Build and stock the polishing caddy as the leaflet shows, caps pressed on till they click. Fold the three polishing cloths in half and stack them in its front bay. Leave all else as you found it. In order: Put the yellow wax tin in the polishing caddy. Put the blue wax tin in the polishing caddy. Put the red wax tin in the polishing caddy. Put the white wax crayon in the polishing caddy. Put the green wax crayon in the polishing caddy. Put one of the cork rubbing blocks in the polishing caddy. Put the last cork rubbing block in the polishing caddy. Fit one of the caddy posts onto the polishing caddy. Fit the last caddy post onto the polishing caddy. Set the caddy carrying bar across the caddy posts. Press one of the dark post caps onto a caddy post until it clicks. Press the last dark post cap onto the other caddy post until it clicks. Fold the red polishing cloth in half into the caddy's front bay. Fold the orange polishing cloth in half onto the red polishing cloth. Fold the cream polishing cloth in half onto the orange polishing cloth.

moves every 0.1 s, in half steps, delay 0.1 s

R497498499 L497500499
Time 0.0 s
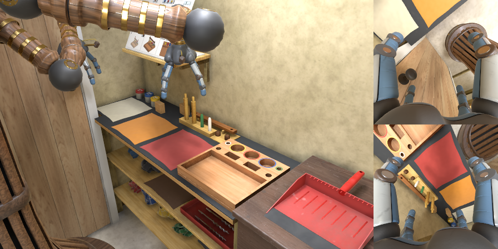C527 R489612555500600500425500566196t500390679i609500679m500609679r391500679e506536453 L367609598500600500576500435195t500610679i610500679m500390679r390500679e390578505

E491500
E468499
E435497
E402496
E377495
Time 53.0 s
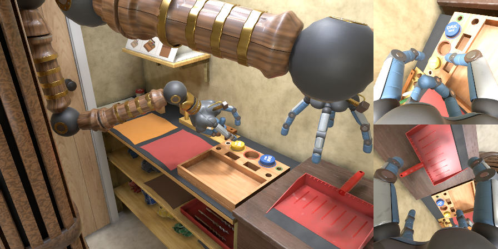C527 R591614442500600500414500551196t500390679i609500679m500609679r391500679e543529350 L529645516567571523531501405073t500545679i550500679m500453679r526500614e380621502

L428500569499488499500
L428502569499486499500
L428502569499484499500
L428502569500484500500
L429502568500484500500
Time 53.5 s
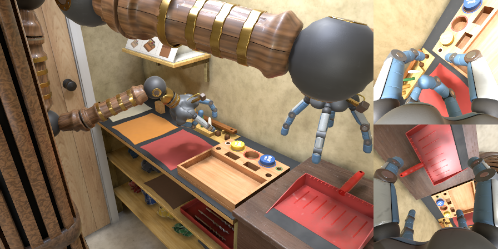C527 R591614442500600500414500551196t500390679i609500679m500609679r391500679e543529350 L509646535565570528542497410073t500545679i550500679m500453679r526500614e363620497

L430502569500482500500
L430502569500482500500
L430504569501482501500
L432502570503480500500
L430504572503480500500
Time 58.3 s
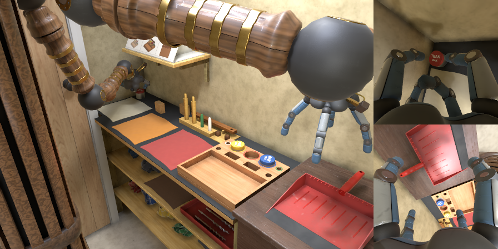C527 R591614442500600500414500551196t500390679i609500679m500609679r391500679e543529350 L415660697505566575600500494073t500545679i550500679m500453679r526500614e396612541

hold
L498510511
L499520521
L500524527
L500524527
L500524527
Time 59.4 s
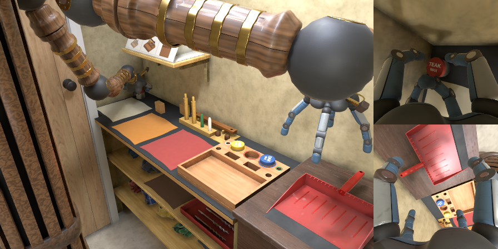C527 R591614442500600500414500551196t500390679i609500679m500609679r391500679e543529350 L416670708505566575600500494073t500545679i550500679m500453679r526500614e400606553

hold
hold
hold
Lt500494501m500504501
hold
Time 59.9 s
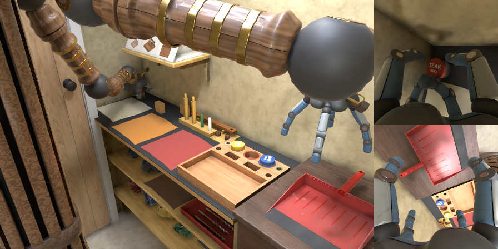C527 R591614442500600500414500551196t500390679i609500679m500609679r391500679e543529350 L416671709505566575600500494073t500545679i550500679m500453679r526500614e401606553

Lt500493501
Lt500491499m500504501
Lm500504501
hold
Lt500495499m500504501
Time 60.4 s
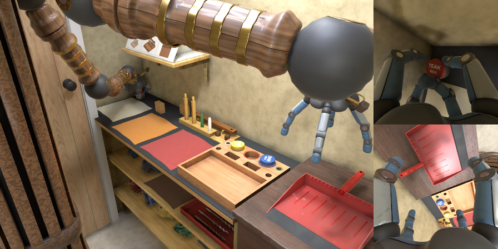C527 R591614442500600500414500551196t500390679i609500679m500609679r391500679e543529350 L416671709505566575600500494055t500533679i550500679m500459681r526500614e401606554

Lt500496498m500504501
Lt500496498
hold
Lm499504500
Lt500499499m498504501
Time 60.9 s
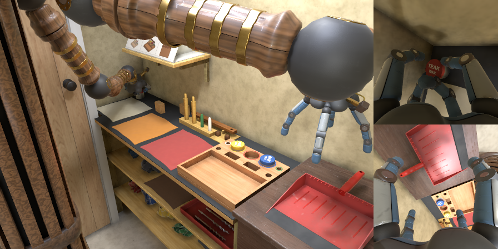C527 R591614442500600500414500551196t500390679i609500679m500609679r391500679e543529350 L416671709505566575600500494052t500531678i550500679m501460683r526500614e401606553

hold
Lt500500499
hold
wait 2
Lt500499501m500500499
Lt500498501m500506499
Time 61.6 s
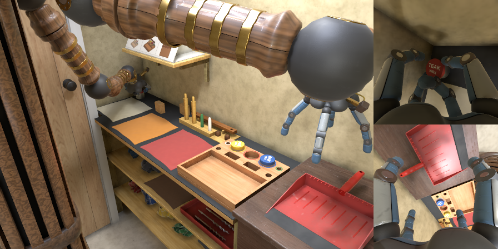C527 R591614442500600500414500551196t500390679i609500679m500609679r391500679e543529350 L416671709505566575600500494052t500533678i550500679m500461684r526500614e401606553

Lt500496501
Lt500495500
Lt500494499
Lt500493497
Lt500497497
hold
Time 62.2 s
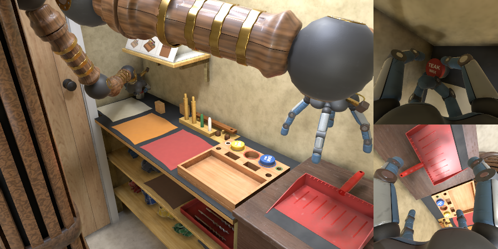C527 R591614442500600500414500551196t500390679i609500679m500609679r391500679e543529350 L416671709505566575600500494051t500532680i550500679m500461685r526500614e401606553

hold
hold
hold
L497488492
L495476482
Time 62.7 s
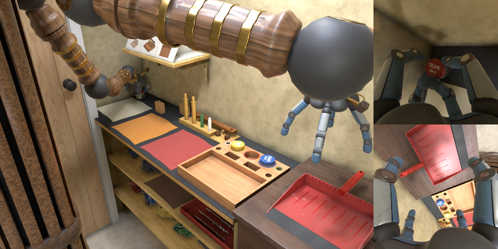C527 R591614442500600500414500551196t500390679i609500679m500609679r391500679e543529350 L416671708505566575600500494051t500533679i550500679m500462685r526500614e401606553

L493470466
L488468448
L485474428
L483478416
L484482409
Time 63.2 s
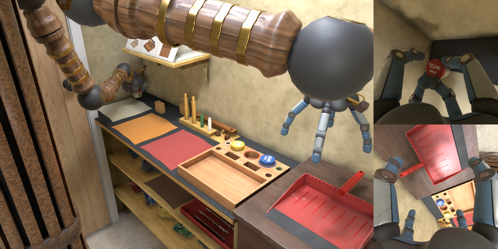C527 R591614442500600500414500551196t500390679i609500679m500609679r391500679e543529350 L414663694505566575600500494051t500533679i550500679m499462685r526500614e396613541

L487486409
L497488410
L509486410
L519484412500502500500
L525482411500506500500
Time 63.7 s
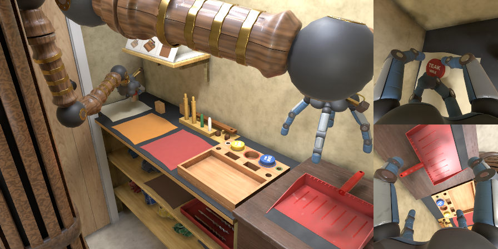C527 R591614442500600500414500551196t500390679i609500679m500609679r391500679e543529350 L414659669505565575600500493051t500533679i550500679m499462685r526500614e382620518

L529482413500508500500
L531484414500510500500
L534484417500512500500
L537486417499514499500
L538486418499514499500
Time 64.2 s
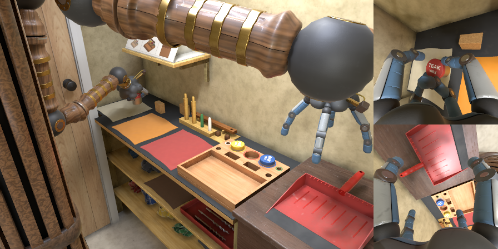C527 R591614442500600500414500551196t500390679i609500679m500609679r391500679e543529350 L423654645511565575599500485051t500533679i550500679m499462685r526500614e367621502

L541488418500516500500e452492469
L544488418500516500500e454490473
L544488421499516499500e459490476
L548490422499518499500
L550492423500518500500
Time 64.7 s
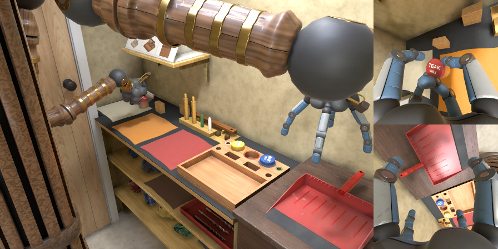C527 R591614442500600500414500551196t500390679i609500679m500609679r391500679e543529350 L435651623522566572596500471051t500533679i550500679m499462685r526500614e354618493

L552492426500518500500
L557494427499520499500
L557496427499522499500
L555496429500522500500e480496501
L554496430500524500500e480496506
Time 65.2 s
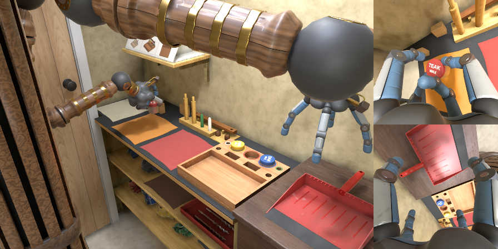C527 R591614442500600500414500551196t500390679i609500679m500609679r391500679e543529350 L451649602535566567589500453051t500533679i550500679m499462685r526500614e347616489

L557494430499528499500
L557494430499530499500
L556496431500530500500
L556496431500532500500
L556496431499534499500
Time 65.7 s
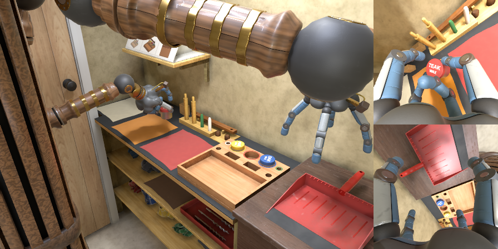C527 R591614442500600500414500551196t500390679i609500679m500609679r391500679e543529350 L468648582551566556573501432051t500533679i550500679m499462685r526500614e343615490

L554496433499534499500e497502521
L554496436499534499500e501504525
L556496434499534499500e508504524
L556496434499532499500e515506522
L556496434499532499500e521508522
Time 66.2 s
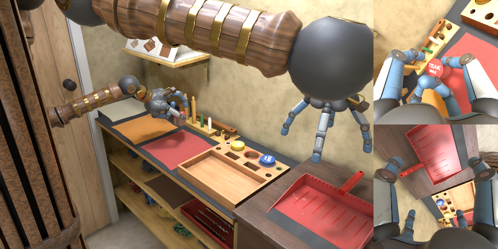C527 R591614442500600500414500551196t500390679i609500679m500609679r391500679e543529350 L484647563566566537548500412051t500533679i550500679m499462685r526500614e342616495

L557498433500532500500e528510523
L557498433500532500500
L560496433499532499500
L560496433499528499500
L560498433499526499500
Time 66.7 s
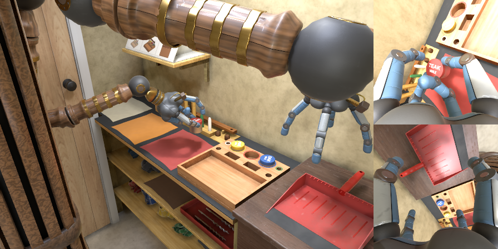C527 R591614442500600500414500551196t500390679i609500679m500609679r391500679e543529350 L501647544574566516521500402051t500533679i550500679m499462685r526500614e350618501

L561498437499526499500
L566500441500524500500
L572500446500524500500
L575500452499524499500
L578502458499522499500
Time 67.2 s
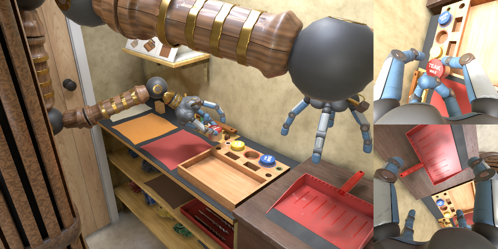C527 R591614442500600500414500551196t500390679i609500679m500609679r391500679e543529350 L521648526575566499498500400051t500533679i550500679m499462685r526500614e365620504

L581502460500522500500
L581504463500520500500
L579508467500518500500
L574510473500512500500
L563512479499508499500
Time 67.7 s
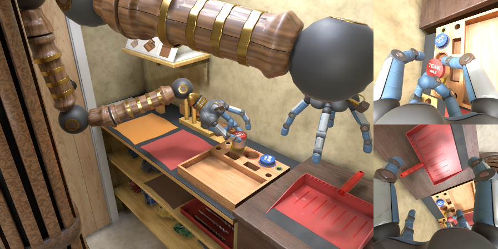C527 R591614442500600500414500551196t500390679i609500679m500609679r391500679e543529350 L544650515573566484479500402051t500533679i550500679m499462685r526500614e388620506

L541522486
L521528495
L508526500
L504518501
L500508500
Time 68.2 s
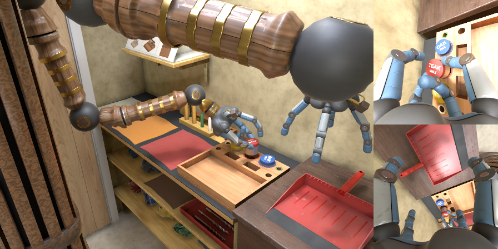C527 R591614442500600500414500551196t500390679i609500679m500609679r391500679e543529350 L553656512573566482476500403051t500533679i550500679m499462685r526500614e398618507

hold
hold
hold
hold
hold
hold
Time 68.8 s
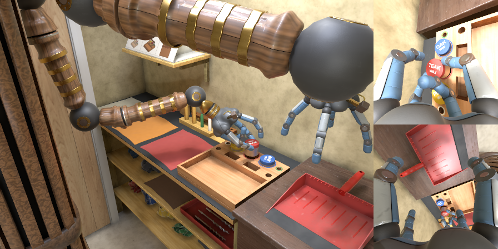C527 R591614442500600500414500551196t500390679i609500679m500609679r391500679e543529350 L553657512573566482477500403051t500533679i550500679m499462685r526500614e398618507

L496496502
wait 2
L497498500
hold
L499500499503500500500
L499502499504500498500
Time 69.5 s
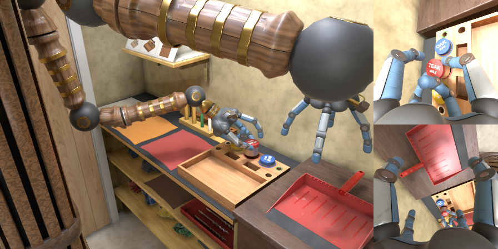C527 R591614442500600500414500551196t500390679i609500679m500609679r391500679e543529350 L553657513573566482477500403051t500533679i550500679m499462685r526500614e398618507

L499502499504500498500
L497502500504500498500
L499502499503500497500
L499502499503500497500
L497504500
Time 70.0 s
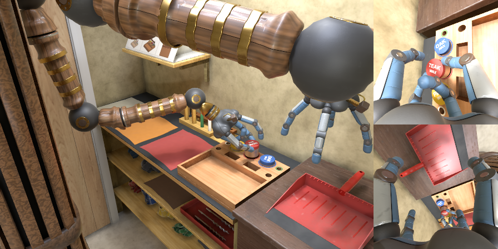C527 R591614442500600500414500551196t500390679i609500679m500609679r391500679e543529350 L553659512574565485477504403051t500533679i550500679m499462685r526500614e398618507

L497506500501500499500
L497508500
L497506500
L497506500
L497508500
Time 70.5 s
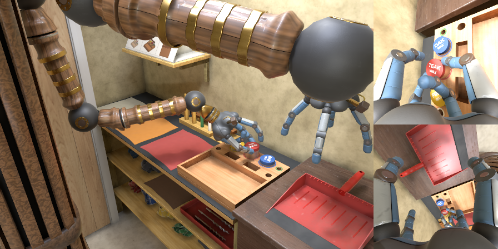C527 R591614442500600500414500551196t500390679i609500679m500609679r391500679e543529350 L553661512575565485477505403051t500533679i550500679m499462685r526500614e397618506

L497508500
L496508502
L496508502
L497506500
L497506500
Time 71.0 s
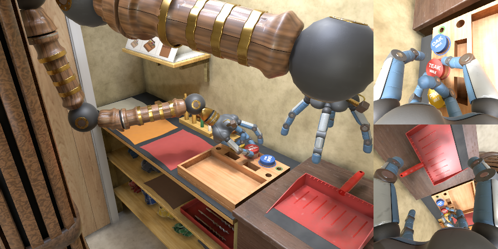C527 R591614442500600500414500551196t500390679i609500679m500609679r391500679e543529350 L553664512575565485477505403051t500533679i550500679m499462685r526500614e397619506

L497508500
L497508500
L497506500
L497502500
hold
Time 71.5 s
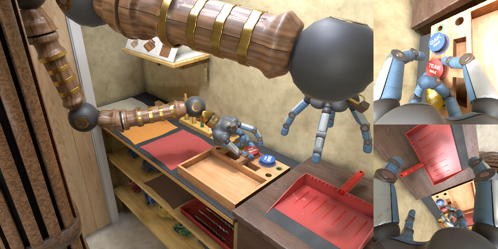C527 R591614442500600500414500551196t500390679i609500679m500609679r391500679e543529350 L553666512575565485477505403051t500533679i550500679m499462685r526500614e397618506

hold
Lt500505499m500496500
hold
Lt500505499
L497500500t500507499m500496499
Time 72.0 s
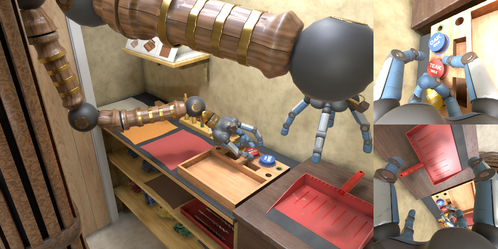C527 R591614442500600500414500551196t500390679i609500679m500609679r391500679e543529350 L553666512575565485477505403058t500537678i550500679m499459685r526500614e397618506

Lt500508501m501496500
Lm501496499
Lm501496499
Lm500496499
Lm500496499
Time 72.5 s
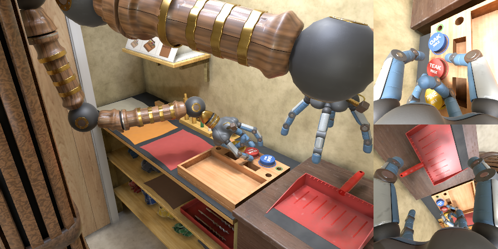C527 R591614442500600500414500551196t500390679i609500679m500609679r391500679e543529350 L553666512575565485477505403071t500545679i550500679m500454683r526500614e397619506

Lm500496499
hold
Lm500499499
R496498502t500503500i498500500m500498500r502500500 L497496500m500501499
R490498507500498500500t500508500i492500500m500492500r508500500 L497486500m500502499
R485498516t500512500i488500500m500488500r512500500 L497476500m500502499
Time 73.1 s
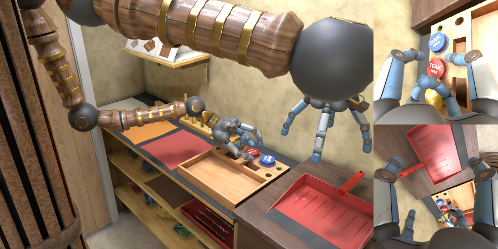C527 R591614442500600500414500551196t500392679i608500679m500608679r392500679e543529350 L553666512575565485477505403075t500545679i550500679m500451682r526500614e397619506

R480498525501498499500t500510500i489500500m500489500r511500500 L494462500m500502499
R474498533501496499500t500508500i489500500m500489500r511500500 L487454502m500502499
R466500542500496500500t500505500i489500500m500489500r511500500 L475448507500498500500m500502499
R464500548500496500500t500505500i489500500m500489500r511500500e518504533 L461450513499496501500m500502499
R462500550501496501500t500506500i489500500m500489500r511500500e517504532 L447460519499492501500m500502499
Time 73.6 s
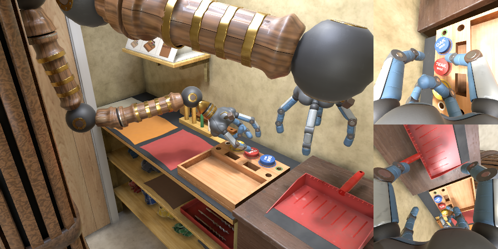C527 R584615451500600501413500548164t500407679i590500679m500590679r410500679e545531354 L550655513575565486478505403072t500545679i550500679m500454680r526500614e395619506

R462500552501496501500t500507500i489500500m500489500r511500500e517508535 L440468526497490503500
R464502551503494500500t500508500i489500500m500489500r511500500e515512536 L435478529497490503500m500501499
R464502551t500508500i489500500m500489500r511500500e515510536 L436482531497488503500
R464502551500496500500t500509500i489500500m500489500r511500500 L436484533497488503500
R465502552500494500500t500509500i489500500m500488500r512500500 L438486535497488503500
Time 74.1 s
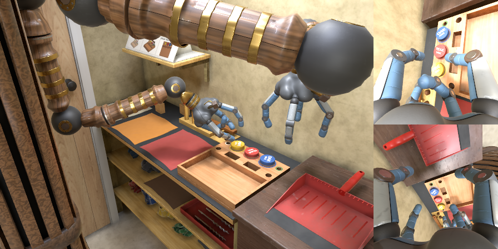C527 R575616465499600502411499545136t500418679i574500679m500574679r426500679e549532363 L533647521574567492487502401070t500545679i550500679m500456679r526500614e382621505

R466502551503494500500t500509500i488500500m500488500r512500500 L438490538497488503500
R466502551503494500500t500509500i488500500m500488500r512500500 L439492539499488501500
R467504554501494501500t500510500i488500500m500488500r512500500 L439494542499488501500
R467504554500494500500t500512500i487500500m500487500r513500500 L442498545499486501500e462498503
R468504552501494499500t500512500i487500500m500487500r513500500 L445500547499486501500e465496503
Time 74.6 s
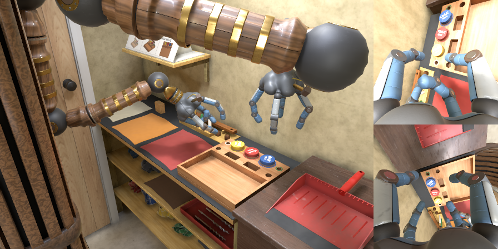C527 R566617480499600502408498539104t500433679i557500679m500556679r444500679e553536374 L517645532573568499499500400070t500545679i550500679m500455679r526500614e368621504

R468504552503494500500t500512500i487500500m500487500r513500500 L447500549499488501500
R468506552501494501500t500513500i487500500m500487500r513500500e512506549 L447500549499488501500
R468506552500494500500t500513499i487500499m500487499r513500499e512504552 L447500549500488503500
R469506553501494499500t500513499i487500499m500487499r513500499e509508552 L447500549501488501500
R469506553503494500500t500513500i487500500m500487500r513500500e506510552 L447502549500486500500
